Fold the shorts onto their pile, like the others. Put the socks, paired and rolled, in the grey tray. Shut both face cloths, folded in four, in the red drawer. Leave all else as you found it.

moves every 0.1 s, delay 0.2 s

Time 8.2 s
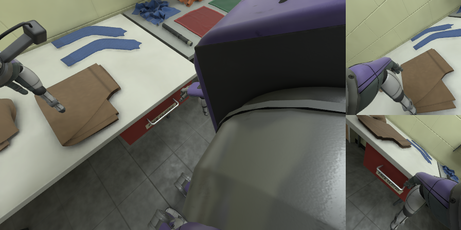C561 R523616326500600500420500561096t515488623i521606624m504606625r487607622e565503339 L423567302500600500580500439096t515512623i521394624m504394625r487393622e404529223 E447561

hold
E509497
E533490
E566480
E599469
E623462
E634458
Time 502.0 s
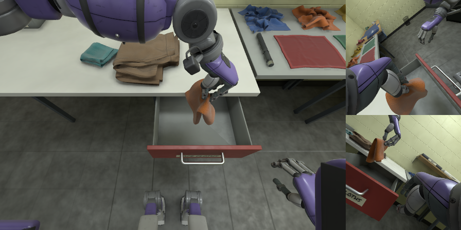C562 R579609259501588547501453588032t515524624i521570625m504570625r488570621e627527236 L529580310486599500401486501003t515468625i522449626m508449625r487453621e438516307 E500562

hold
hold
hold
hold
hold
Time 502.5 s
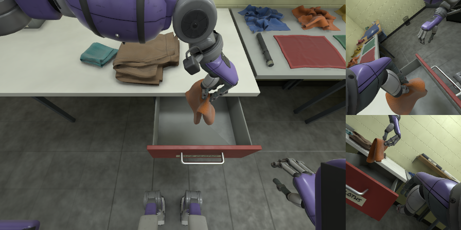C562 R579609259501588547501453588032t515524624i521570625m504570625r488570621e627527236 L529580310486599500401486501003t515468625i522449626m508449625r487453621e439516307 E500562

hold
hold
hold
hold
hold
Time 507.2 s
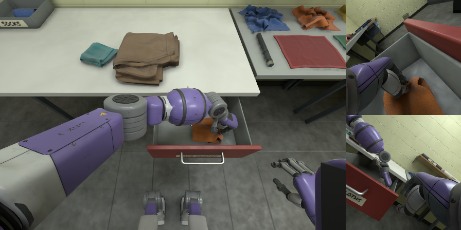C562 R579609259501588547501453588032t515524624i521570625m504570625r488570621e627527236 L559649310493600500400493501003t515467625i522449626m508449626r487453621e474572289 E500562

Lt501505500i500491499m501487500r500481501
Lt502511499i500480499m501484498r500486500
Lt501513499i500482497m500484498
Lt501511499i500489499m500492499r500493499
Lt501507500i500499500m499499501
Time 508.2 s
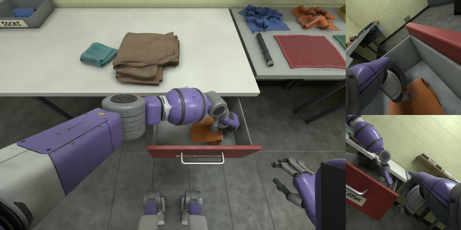C562 R579609259501588547501453588032t515524624i521570625m504570625r488570621e627527236 L560646310496600500400496501037t516482624i521430625m504430625r487430621e473572289 E500562

L501481501t499498500i500498500m500498500r500498500
L497476500500499497500
L492468500500498496500
L488463500500497495500
L488462499499497495500
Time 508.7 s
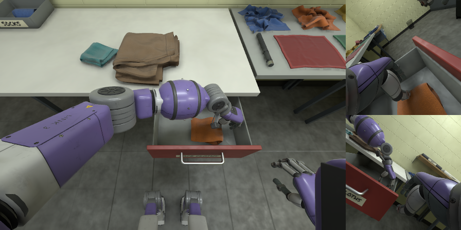C562 R579609259501588547501453588032t515524624i521570625m504570625r488570621e627527236 L559634310502600500400502500034t515478624i521429626m504428625r487428621e466569293 E500562

L488461500499497495500
L489463500500497496500
L492473500500498497500
L497489500
hold
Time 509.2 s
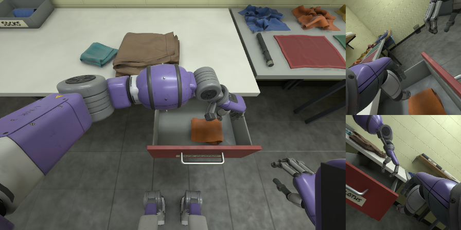C562 R579609259501588547501453588032t515524624i521570625m504570625r488570621e627527236 L554614310510599501401510495035t515478624i521428626m504428625r487428621e452565298 E500562

hold
hold
hold
L490511500500501500500t500503500i500497500m500497500r500497500
L481522501500502499500
L477527502500502499500
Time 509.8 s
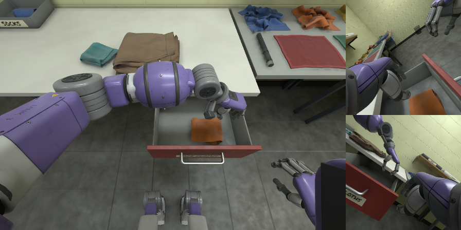C562 R579609259501588547501453588032t515524624i521570625m504570625r488570621e627527236 L553613310511599501401511495035t515478624i521428626m504428625r487428621e451564298 E500562

L478525502500503499500
L478526502500503499500
L477526502500503499500
L477526501500503499500
L477526502500503499500
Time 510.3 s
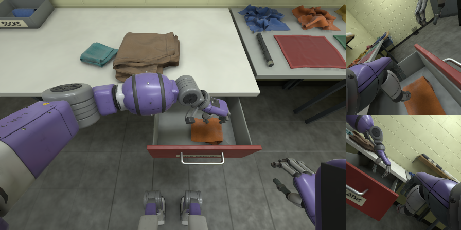C562 R579609259501588547501453588032t515524624i521570625m504570625r488570621e627527236 L542625311512599500401512499041t515481624i521425626m504425625r487425621e442569294 E500562

L478526502500503500500
L480525502500502500500e491505493
L486524500e496506494
L493523500e502508494
L498523500e506510494
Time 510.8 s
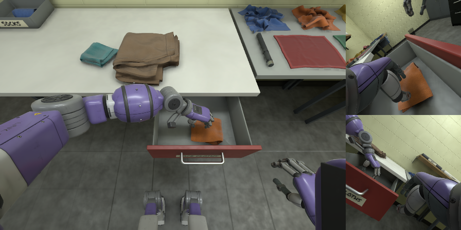C562 R579609259501588547501453588032t515524624i521570625m504570625r488570621e627527236 L531639312514599499401514504041t515481624i521425626m504425625r487425621e435573290 E500562

L498522500e507510494
L499517500e506507495
L500512500
L500509500
L500508500t500497501i500503500m500503500r500503500
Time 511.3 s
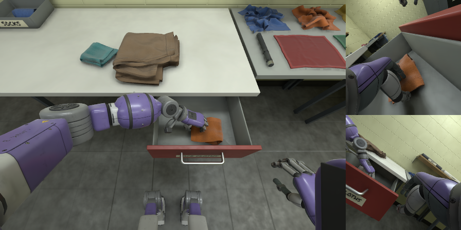C562 R579609259501588547501453588032t515524624i521570625m504570625r488570621e627527236 L528651312514599499401514504041t515481624i521425626m504425625r487425621e437577286 E500562

L501506500t500495500i500506500m500505500r500505500
Lt500495500
L501504500t500495500i500506500m500505500r500505500
L501504500t500496500i500506500m500505500r500505500
Lt500496500i500506500m500505500r500505500
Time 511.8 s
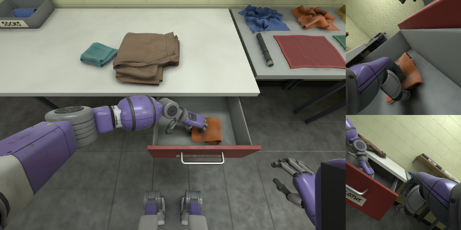C562 R579609259501588547501453588032t515524624i521570625m504570625r488570621e627527236 L529653312514599500401514504034t515477624i521429626m504428625r487429621e439579286 E500562

L500504500t500496500i500506500m500504501r500505500
L500504500t500496500i500507499m500504500r500505500
L500504499t500496500i500507499m500504500r500505500
L500505499t500495500i500507499m500504500r500505500
L500504500t500495500i500506500m500504501r500505500
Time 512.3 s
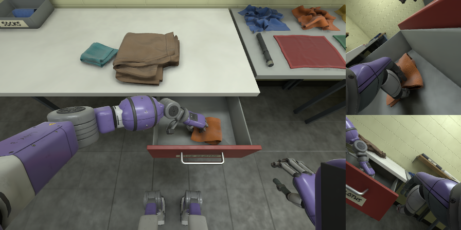C562 R579609259501588547501453588032t515524624i521570625m504570625r488570621e627527236 L530653312515599500401515504022t515472624i521436626m504434625r487437622e440579286 E500562

L500504500t500495500i500506500m500503501r500505500
L500505500t500494500i500507500m500504501r500505500
L500505500t500493499i500508499m500505500r500505500
L500506499t500492499i500503499r500506500
Lt501496499m500505500r500506500
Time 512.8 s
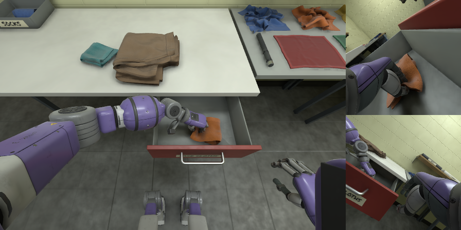C562 R579609259501588547501453588032t515524624i521570625m504570625r488570621e627527237 L532653312515599500401515504012t515468625i521443626m504439625r487444622e441579286 E500562

Lt502488496i499508497m500502499r500503500
Lt503473490i498517494m500505498
Lt505460481i498525489m501509495
L498506500t507459478i498527487m501511495
Lr501501499
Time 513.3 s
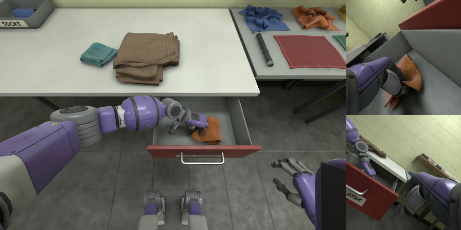C562 R579609259501588547501453588032t515524624i521570625m504570625r488570621e627527237 L532653312515599500401515504006t514465624i521445626m504442625r487449622e441579286 E500562

hold
Li498527487r500502499
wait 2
L499501499i498527486m500512495
L501495499t507461478r501502500
L503490500
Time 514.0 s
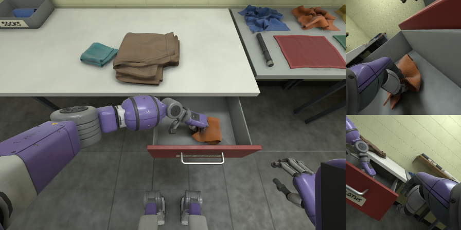C562 R579609259501588547501453588032t515524624i521570625m504570625r488570621e627527237 L532653312515599500401515504003t514462624i521446627m505442624r487449622e441579286 E500562

L505486500i498527487r501502500
L507485500
L510485500
L512486500500501501500t506460478r500503499
L512487500i498527486e508491509
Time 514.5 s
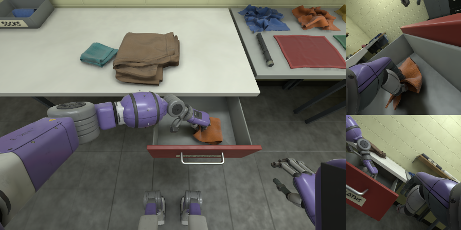C562 R579609259501588547501453588032t515524624i521570625m504570625r488570621e627527236 L534647312514599500401514504002t514462624i521447626m504443625r488449623e441576288 E500562

L512487500500500501500
L512487500
L512487500500500501500
L511487500500500502500
L508491500
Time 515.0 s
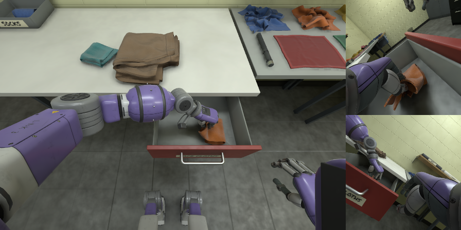C562 R579609259501588547501453588032t515524624i521570625m504570625r488570621e627527236 L540640312512599499401512505002t514462624i521447626m504443625r487450623e445573292 E500562

L504496500
hold
hold
L504492500500500501500
L508485500500500502500
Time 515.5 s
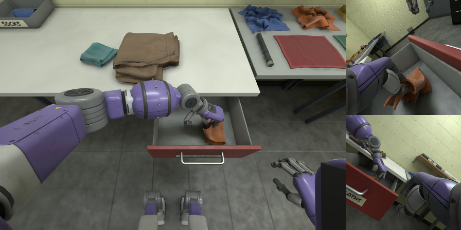C562 R579609259501588547501453588032t515524624i521570625m504570625r488570621e627527236 L544636312510599499401510505002t514462624i521447626m504443625r487450623e447571293 E500562

L511480500500500502500
L510481500500500502500
L510481500500500502500
L510481500500500502500
L510481500500500503500
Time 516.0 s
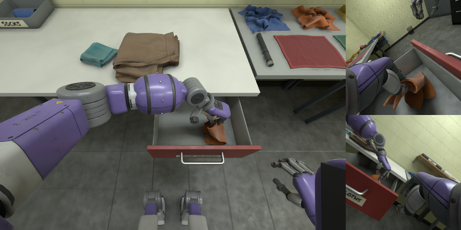C562 R579609259501588547501453588032t515524624i521570625m504570625r488570621e627527236 L547629311507600499400507505002t514462624i521447626m504444625r487450623e450567296 E500562

L509481500
L505483500500500502500
L501483500
L499484500500500501500e499488506
L498484501500500501500
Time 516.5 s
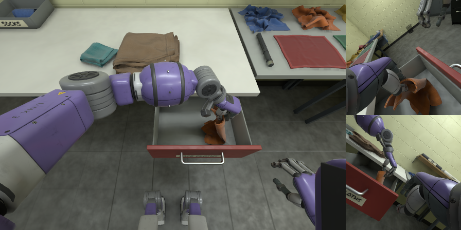C562 R579609259501588547501453588032t515524624i521570625m504570625r488570621e627527236 L552619311503600500400503504002t514462624i521447626m504444625r487451622e455562299 E500562

L499484500500500501500
L499484500500500501500
L499484500500500502500
L499485500
L499491500
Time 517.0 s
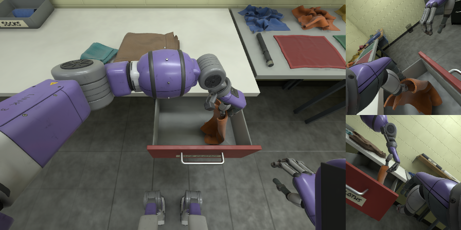C562 R579609259501588547501453588032t515524624i521570625m504570625r488570621e627527236 L551611311501600500400501504002t514462624i521447626m504444625r487451622e454557301 E500562

hold
hold
hold
hold
hold
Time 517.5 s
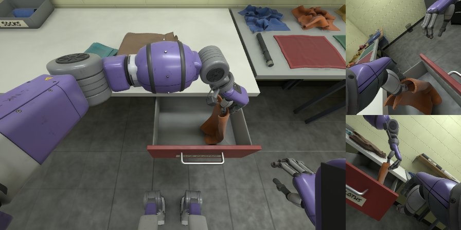C562 R579609259501588547501453588032t515524624i521570625m504570625r488570621e627527236 L551607312500600500400500504002t514462624i521447626m504444625r487451622e454555302 E500562

hold
L496493500500500501500
L492485500500500502500
L490482500500500502500
L491483500500500502500
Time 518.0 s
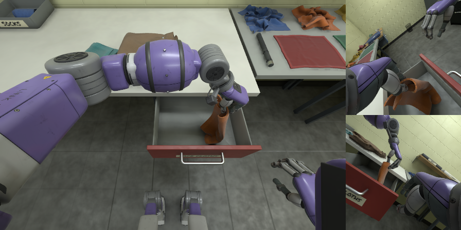C562 R579609259501588547501453588032t515524624i521570625m504570625r488570621e627527236 L549605312499600500400499504002t514462624i521447626m504444625r487451622e453554303 E500562

L490482501500500503500
L490483500500500503500
L490482500500500503500
L491484500
L494490500
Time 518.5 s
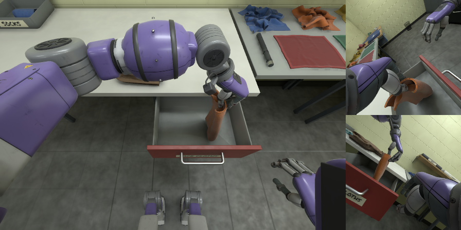C562 R579609259501588547501453588032t515524624i521570625m504570625r488570621e627527236 L544595312495600500400495504002t514463624i521447626m504444624r487451622e450548305 E500562

hold
L500499500500500501500
hold
hold
hold
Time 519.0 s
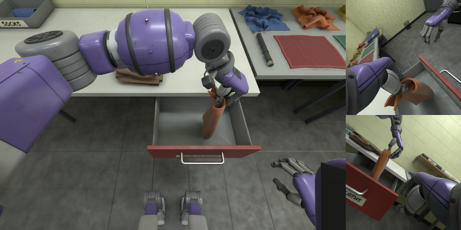C562 R579609259501588547501453588032t515524624i521570625m504570625r488570621e627527236 L542591312493600500400493504002t514463624i521447626m504444624r487451622e448546305 E500562

hold
hold
hold
hold
hold
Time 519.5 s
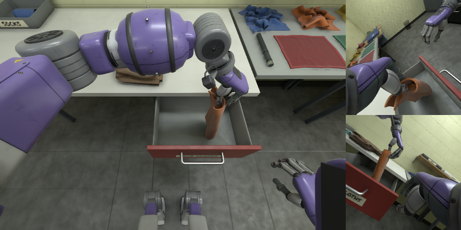C562 R579609259501588547501453588032t515524624i521570625m504570625r488570621e627527236 L542592312493600500400493504002t514463624i521447626m504444624r487451622e448546305 E500562

hold
hold
hold
hold
hold
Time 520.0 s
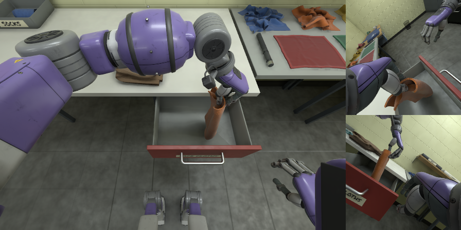C562 R579609259501588547501453588032t515524624i521570625m504570625r488570621e627527236 L542592312493600500400493504002t514463624i521447626m504444624r487451622e448546305 E500562

hold
hold
hold
hold
hold
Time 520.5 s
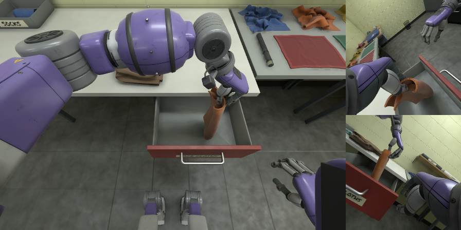C562 R579609259501588547501453588032t515524624i521570625m504570625r488570621e627527236 L542592312493600500400493504002t514463624i521447626m504444624r487451622e448546305 E500562

hold
hold
hold
hold
hold
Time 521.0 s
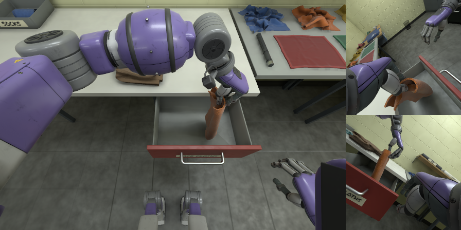C562 R579609259501588547501453588032t515524624i521570625m504570625r488570621e627527236 L542592312493600500400493504002t514463624i521447626m504444624r487451622e448546305 E500562

hold
hold
hold
hold
hold
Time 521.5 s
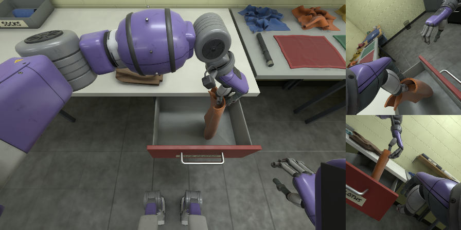C562 R579609259501588547501453588032t515524624i521570625m504570625r488570621e627527236 L542592312493600500400493504002t514463624i521447626m504444624r487451622e448546305 E500562

hold
hold
hold
hold
hold
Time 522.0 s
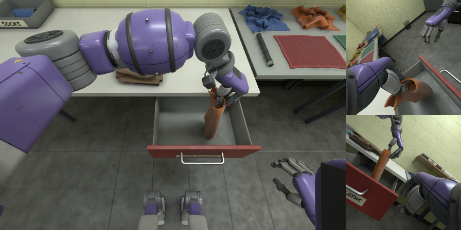C562 R579609259501588547501453588032t515524624i521570625m504570625r488570621e627527236 L542592312493600500400493504002t514463624i521447626m504444624r487451622e448546305 E500562

L490500500e490497500
L479500499500500501500e480496499
L473500499e476497498
L473500499500499501500
L474499500
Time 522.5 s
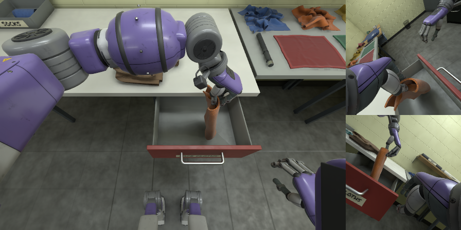C562 R579609259501588547501453588032t515524624i521570625m504570625r488570621e627527236 L536592311492600501400492504002t514463624i521447626m504444624r487451622e444545305 E500562

L475499500499499502500
L474500499
L476501500500500502500
L489504500500500502500
L503508500500500502500
